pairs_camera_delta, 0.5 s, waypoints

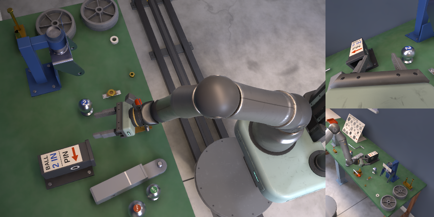R -212 54 1212, -96 21 19, -6 -81 59, 68. Base. Camera 1239, 6 -41 -91

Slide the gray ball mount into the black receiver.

position x=+0 y=+0 z=+0 | base forward=+0 left=+124 turn_left=+0.0
